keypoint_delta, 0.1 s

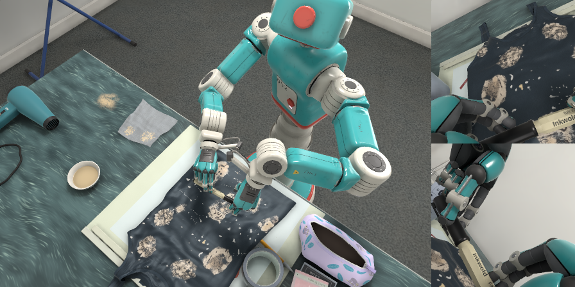R -17 710 324, -2 77 -63, -17 -63 -76, 5, tips 15 21 82, 14 38 84, 4 34 82, -6 28 37, -14 28 34. L 39 702 294, -26 91 33, 29 -25 92, 28, tips 10 -12 82, 16 -49 83, 4 -49 83, -6 -27 43, -14 -26 39. Camera 804, 0 84 54, 100 0 0

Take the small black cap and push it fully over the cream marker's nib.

R500500500499497496500503504t498526487i498484492m500490495r500500500l500499500 L517511485477479520481485531t500499500i500500500m500500500r500500500l499500499
